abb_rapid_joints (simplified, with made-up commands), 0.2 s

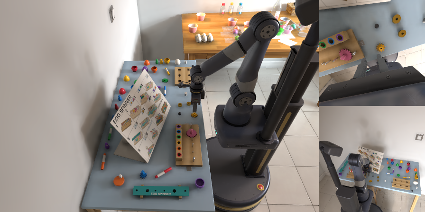R joints -4 4 123 1 53 6, 303 18 107, -1 1 -100, -5 -100 -1, 32. Torso joints 417. Base. Camera 407 874 957, 8 -71 -70, -100 -6 -5
MoveAbsJ [-3.6,3.9,123.3,0.8,53.2,5.9], v10, fine, tool0;
g_MoveTo 32.4;
Set_torso [416.6];
Set_base [0.0,0.0,0.0];

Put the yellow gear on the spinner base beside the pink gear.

MoveAbsJ [2.9,5.7,125.5,0.2,49.1,-1.2], v200, fine, tool0;
Set_base [0.1,-0.1,0.0];
